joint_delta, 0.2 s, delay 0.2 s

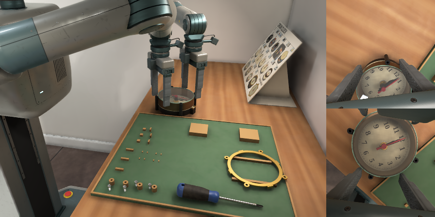R joints 109 -14 -106 95 -72 69 -116, 425 210 66, -1 0 -100, 62 -79 0, 92. L joints 98 55 -98 117 -87 87 99, 532 295 68, 0 0 -100, 61 -79 0, 92. Torso joints 617. Base. Camera 626 -664 508, -19 86 -48, 98 21 0

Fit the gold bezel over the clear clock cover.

R505504502515499498511500 L501502502487505503487500 B500500500
